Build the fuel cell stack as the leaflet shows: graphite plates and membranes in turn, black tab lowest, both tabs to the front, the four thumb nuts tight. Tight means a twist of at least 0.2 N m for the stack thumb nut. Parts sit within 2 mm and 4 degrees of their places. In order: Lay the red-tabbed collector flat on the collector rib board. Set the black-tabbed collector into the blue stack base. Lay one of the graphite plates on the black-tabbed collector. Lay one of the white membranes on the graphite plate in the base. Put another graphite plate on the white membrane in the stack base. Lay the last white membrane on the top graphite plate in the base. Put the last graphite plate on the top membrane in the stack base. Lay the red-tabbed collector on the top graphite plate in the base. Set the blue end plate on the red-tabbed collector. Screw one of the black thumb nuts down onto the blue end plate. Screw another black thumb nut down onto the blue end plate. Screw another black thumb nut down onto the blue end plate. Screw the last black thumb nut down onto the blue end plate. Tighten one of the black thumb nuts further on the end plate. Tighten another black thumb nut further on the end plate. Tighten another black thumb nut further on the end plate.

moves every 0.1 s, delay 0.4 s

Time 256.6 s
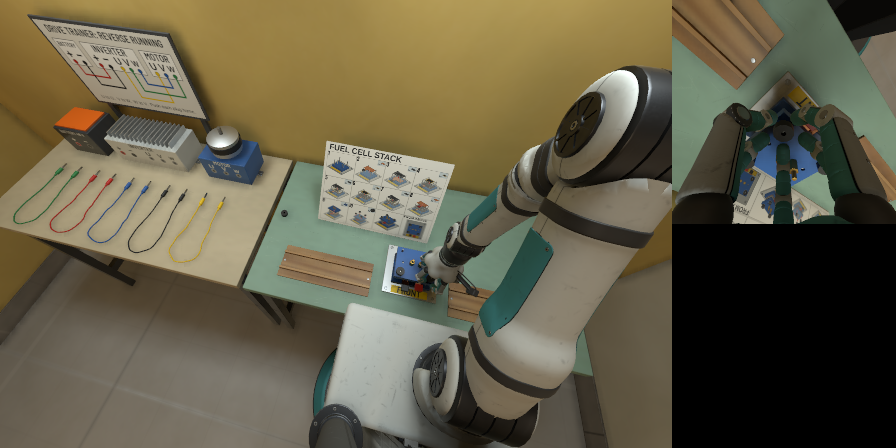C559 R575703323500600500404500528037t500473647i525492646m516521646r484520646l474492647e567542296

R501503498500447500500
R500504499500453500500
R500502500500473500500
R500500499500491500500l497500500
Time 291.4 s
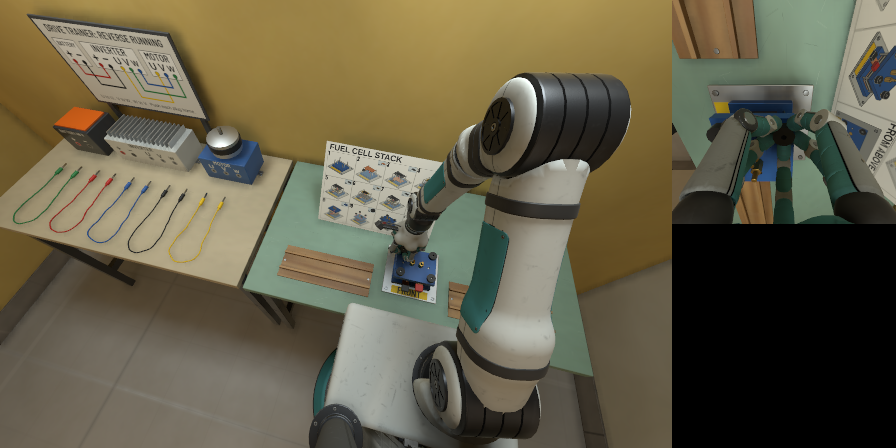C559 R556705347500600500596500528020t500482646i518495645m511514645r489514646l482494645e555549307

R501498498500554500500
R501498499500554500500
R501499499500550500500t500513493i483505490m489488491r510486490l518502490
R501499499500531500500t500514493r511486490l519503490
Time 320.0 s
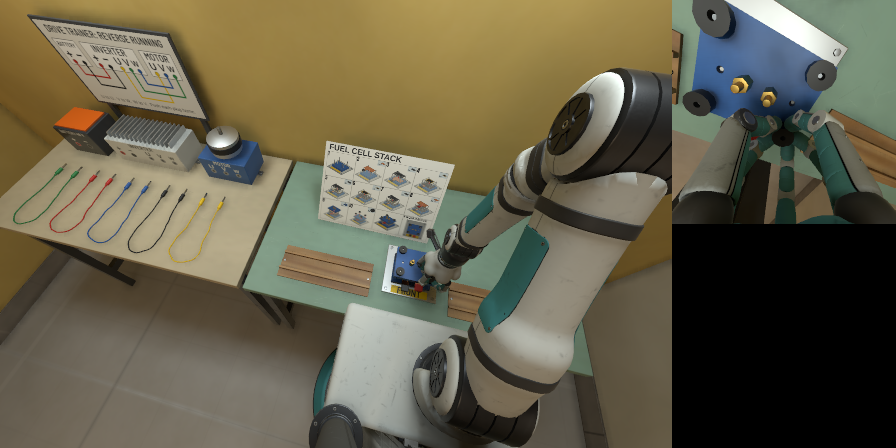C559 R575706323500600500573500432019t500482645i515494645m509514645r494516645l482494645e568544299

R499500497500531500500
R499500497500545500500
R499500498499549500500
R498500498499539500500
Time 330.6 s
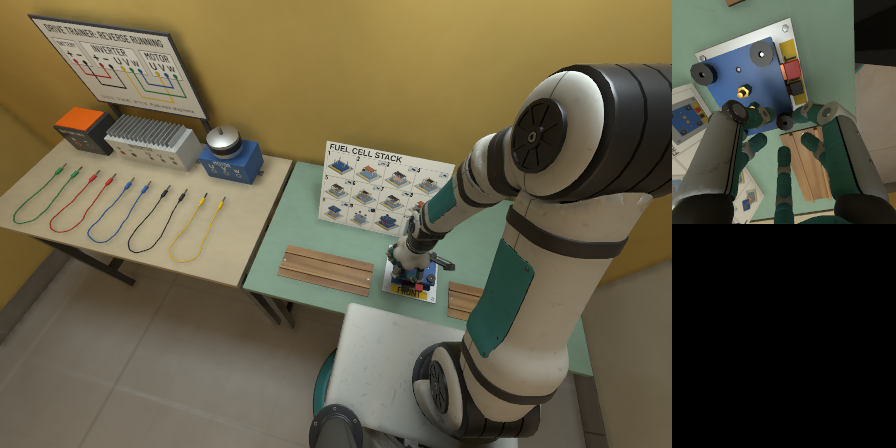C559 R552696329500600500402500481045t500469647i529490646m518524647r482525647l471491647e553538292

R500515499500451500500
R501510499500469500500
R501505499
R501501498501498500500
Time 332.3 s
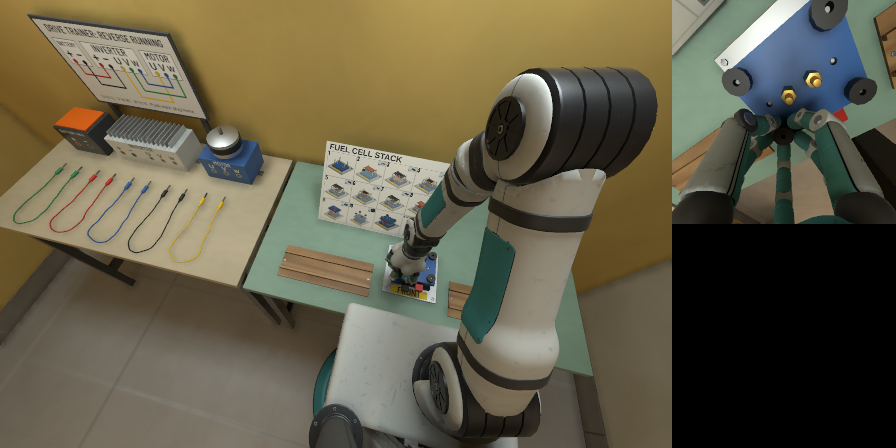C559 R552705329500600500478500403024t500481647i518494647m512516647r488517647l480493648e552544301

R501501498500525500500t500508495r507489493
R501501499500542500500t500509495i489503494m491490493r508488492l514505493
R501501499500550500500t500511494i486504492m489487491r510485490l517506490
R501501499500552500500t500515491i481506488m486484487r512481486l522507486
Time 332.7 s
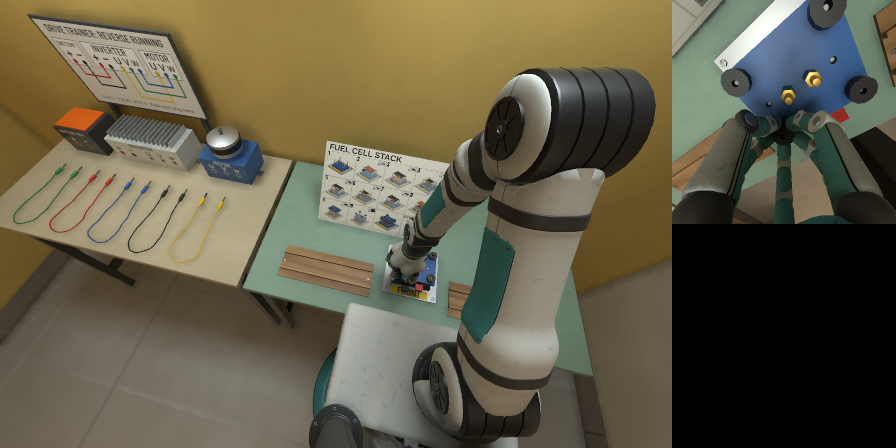C559 R552705329500600500476500403021t500482646i517495646m511514646r489515647l482494646e553544301

R501501499500553500500t500517490i478507485m484481484r514479483l524508484
R501501499500553500500t500518489i477507484m483480483r515477482l525509483
R501500499500553500500t500518489i476507483m482479482r515476481l526509482
R501500499500552500500t500519488i475507482m481479481r516476480l527510481
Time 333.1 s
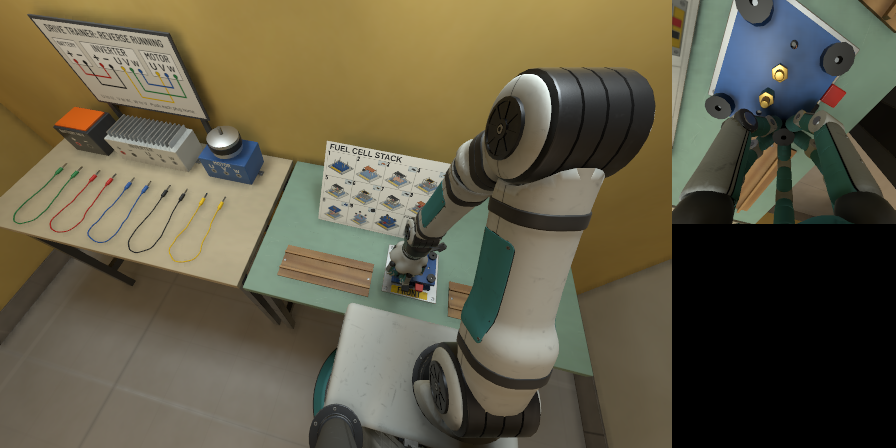C559 R552705329500600500430500428021t500482646i517495645m511514646r489515646l482494646e553544302

R501500499500552500500
R501500499500553500500
R501500499500553500500r516475480
R501500499500549500500i474507482m480478480
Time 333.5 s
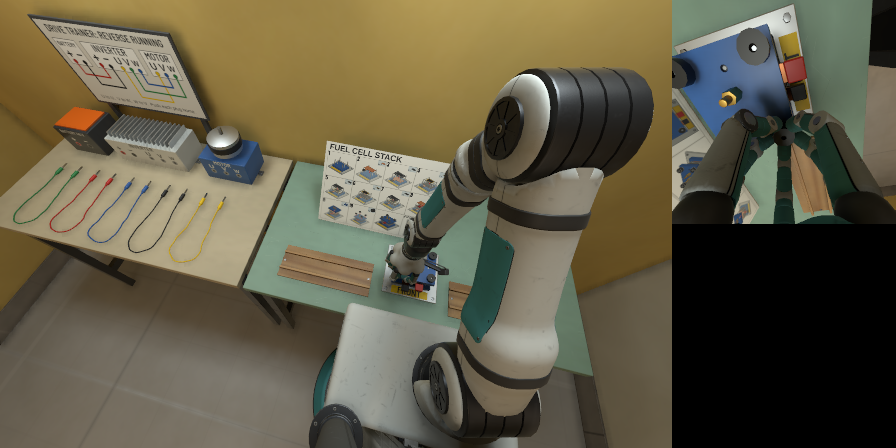C559 R552705329500600500400500498020t500483645i516495645m511514646r490515646l483494646e553544302

R502500499500531501500
hold
R501500499500502500500
Rm478480480r514474479l527508481
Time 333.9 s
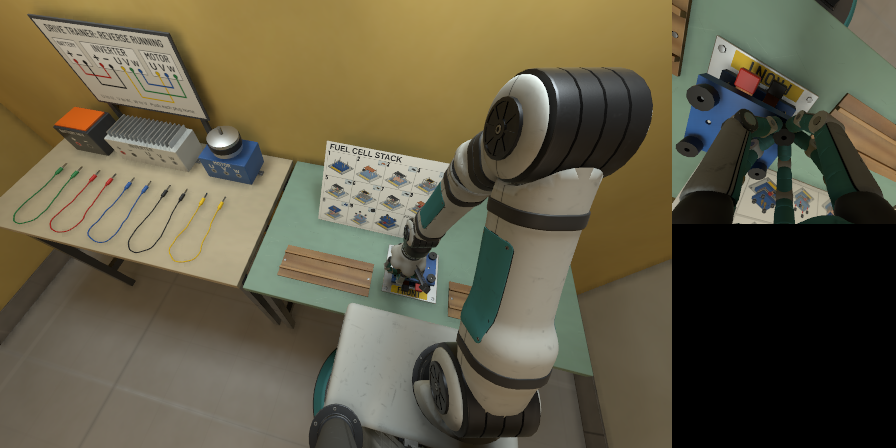C559 R552705329500600500427500569020t500483645i516495645m512514645r490515646l483494646e552544302

hold
R501500499500504500500
R502500499500520500500
R502500499500534500500t500520488i474509482m477480480r513473480l527507481
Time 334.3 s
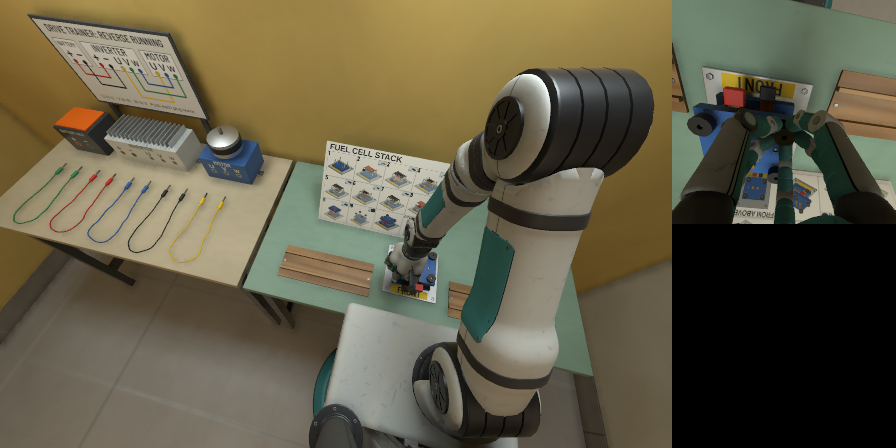C559 R552705329500600500448499586020t500483645i516494645m513513645r491516646l483495645e553544302

R501500499500526500500
hold
Rt501520488i475509482m476481480
R502500499500501500500
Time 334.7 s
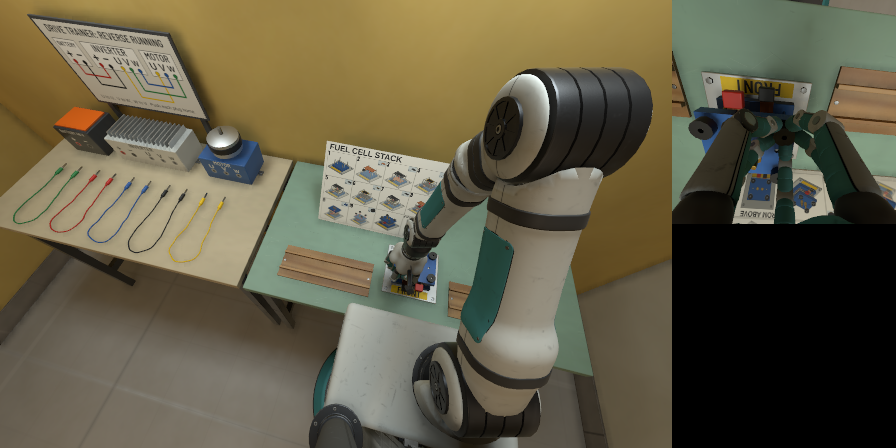C559 R552705329500600500459500591020t500483645i516494645m513513645r491516645l483495645e552544302

hold
R502500499500504500500t501519488m476482480r512473480l527506482
R502500499500520500500
R502500499500535500500
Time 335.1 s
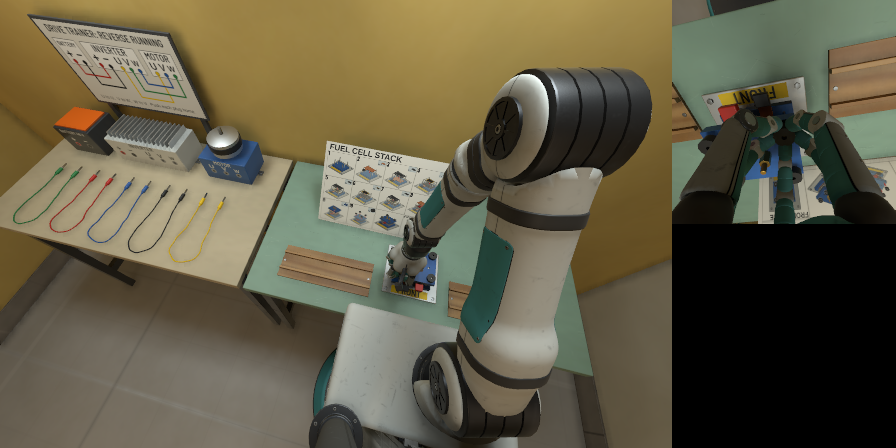C559 R552705329500600500480500598020t500483645i516494645m513513645r491515645l483495645e552544302

R502500499500527500500t501519488i476510482
hold
hold
Rt501519488m475483480
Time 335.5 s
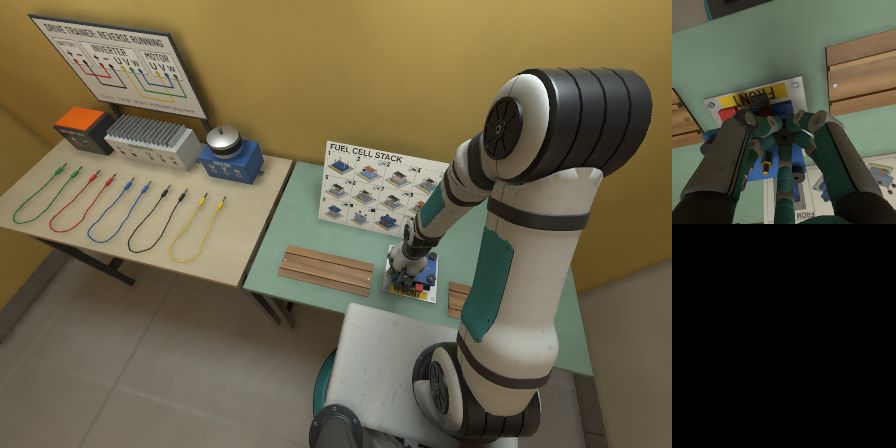C559 R552705329500600500492500600020t500483645i516494645m513513645r491515645l483494645e553544302

R502500499501505500500t501520488r511473480
R502500499500521500500t501520488m474483480l527506482
R502500499500535500500t501520488
R502501499500527500500t501520488
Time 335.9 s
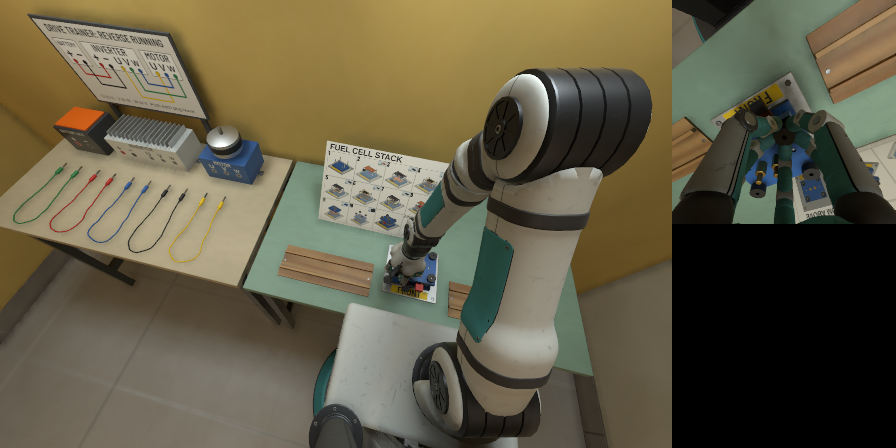C559 R552705329500600500514500599020t500483645i516494645m513513645r491515645l483494645e553544302

Rt501519488i475507483m478481480r514475480l526510482
Rt501519487
Rt501519487i476508483
R502500499500504500500t501520487
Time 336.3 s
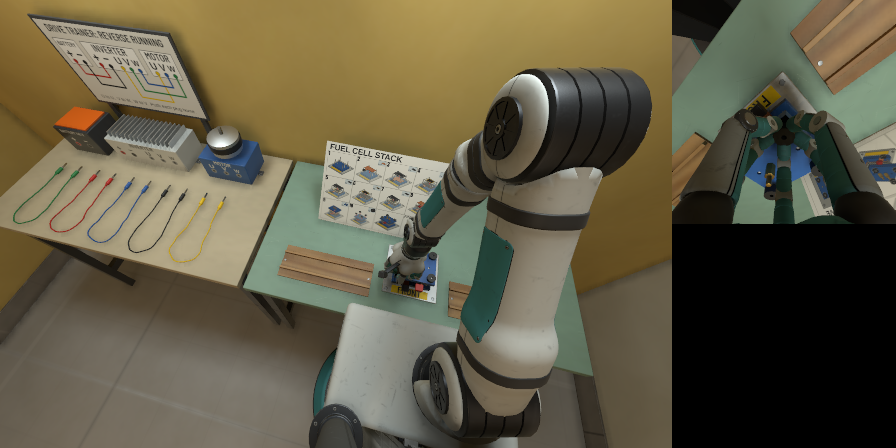C559 R552705329500600500540500592019t500483645i517497645m510515645r488513645l484492646e553544302

R502500498500513500500t501520487i475508482m476481479r514474479l527510480
R502500498500521500500t501520487
R502500499500517500500t501520487r514473479
Rt501520487i475510482l528507480
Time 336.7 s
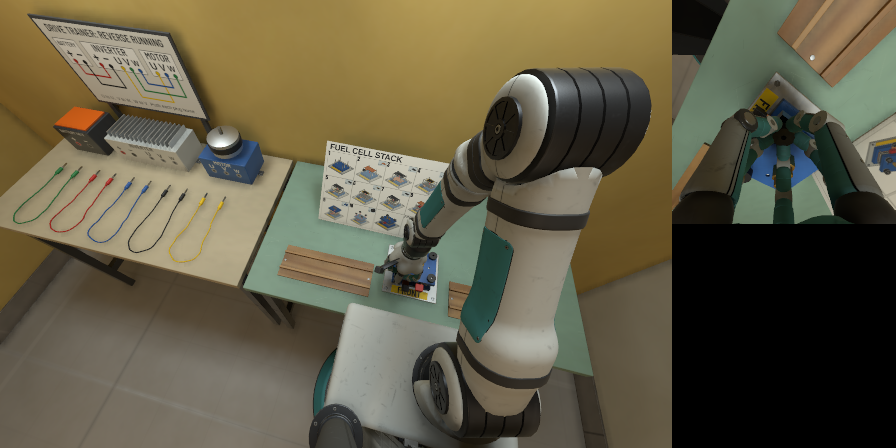C559 R552705329500600500547500588019t500483645i516495645m511514645r489514645l484493646e553544302

Rt502521487m473483478r511471478l528505480
Rt502521487i476511482
R502500499501503500500t502521487i476512482m472483478
R502500499501513500500t502521487l529504481
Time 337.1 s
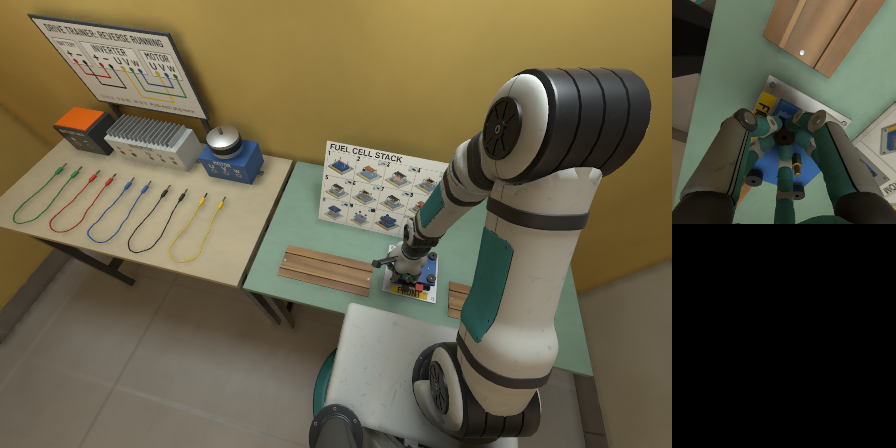C559 R552705329500600500564500577020t500482645i516493645m513512645r491515645l483496645e552544302

R502500499500522500500t502521487m472484479
R502500499500517501500t502521487i477513483r510470479
Rt502521487i478515483m472484479r508469479l530501481
R502500498500502500500t502521486i478517482m478481480r507469479
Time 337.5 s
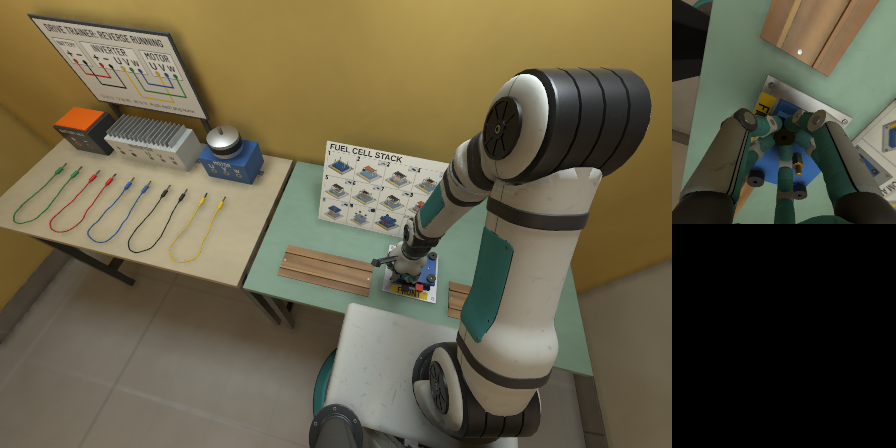C559 R552705329500600500567500574020t500482645i516493645m513513645r492515645l483495645e552544302

Rt502522486i478518482r506469479l530500480
Rt502522486
R502500498500504500500t502522486i479519482m479481480r505468479l530499480
R502500498500513500500t502522486i479520482r504468479
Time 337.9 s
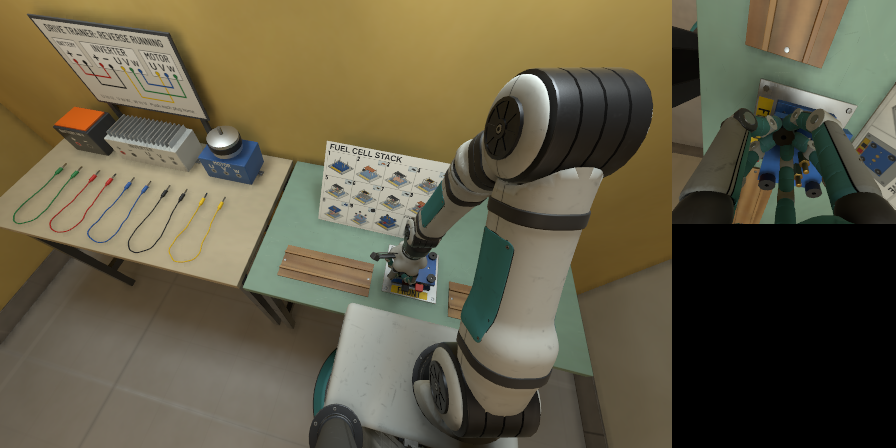C559 R552705329499600500579500561019t500482645i515491645m508515645r493516645l483497645e553544302

R502500498500521500500t502522486l530498480
R501500498500517500500t502522486i479522482r503467479l530497481
Rt502522486i480524482m478482481r501467479l531495480
Rt502522486i481525482r500466479l531493480
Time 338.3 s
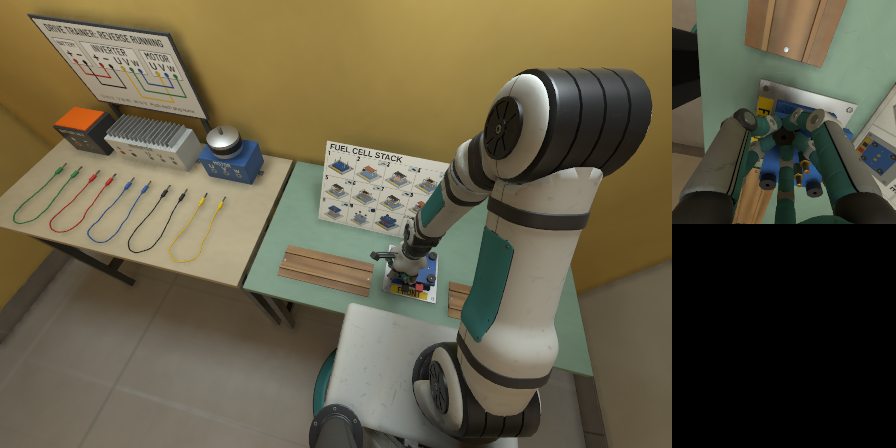C559 R552705329500600500581500558019t500482645i515491645m509514645r493516645l483497645e553544302

Rt502522486i481526482l532492480
Rt501517490i484520486m485484487r502473485l526497485
R501498498t500506497i494505496m493495496r502492496l509499496
R501496498t500499500i500500501m499500500r499500500l499500500
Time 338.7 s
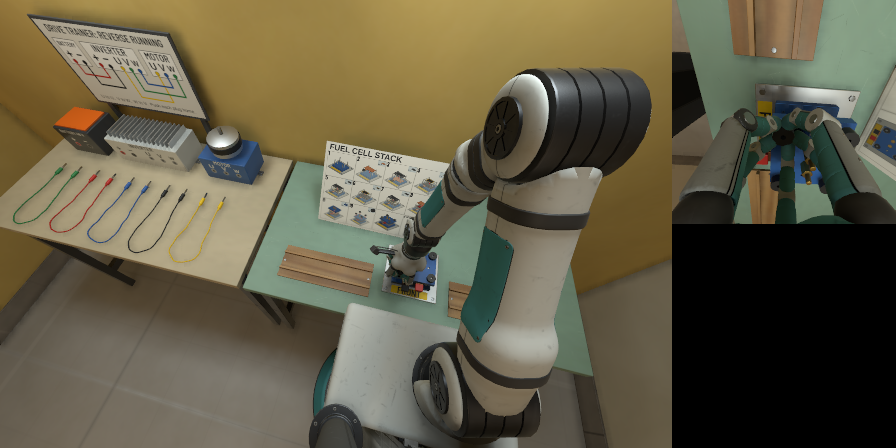C559 R552705329500600500590500544018t500482645i514489644m510513645r495516645l482498645e553545302

R501495498500501500500i501500500m499501500r499500500
R501495498500498500500r498500500
R501494498501493500500t500500499i501501499m499501499l500499500
R501494499501490500500t500498500i502501499m500502499r497501500l498498500
R501496499500493500500t500494500i506501500m503505499r493504500l495496500
Rt500494501i508502501m503506500r492504501l494496501
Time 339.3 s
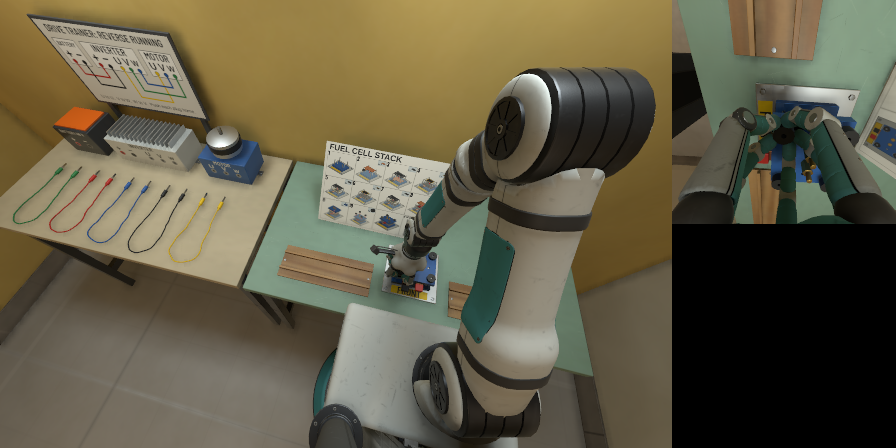C559 R552705329500600500590500544023t500480646i515487646m513514646r495518645l481499646e552544301

Ri507502501m503505501r493503501l495496501
Ri504502501r496501501
R501500499t500501500i501502501m500501501r499499501l501499501
R501504499t500505500i496503501m498497501r502496501l505500500
